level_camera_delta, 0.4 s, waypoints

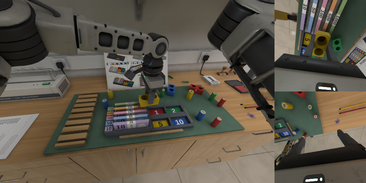R 477 214 323, 0 100 0, 99 0 13, 110. L 50 294 308, 0 100 0, -23 0 97, 39. Base. Camera 436, 0 65 76, 100 0 0

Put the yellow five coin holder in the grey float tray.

R500500500 L556535450500512499461 B500500500
